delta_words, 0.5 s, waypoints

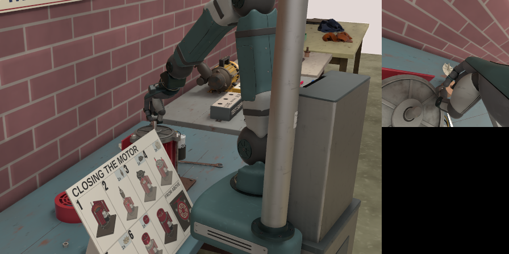R -104 531 1486, -3 100 -2, -55 0 84, 2, tips 18 34 106, 19 57 108, 6 44 69. Base. Camera 720, 1 34 94, 100 -2 0

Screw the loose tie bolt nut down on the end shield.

R down 1 open 4t492498500i507503500m500500499 B500500500
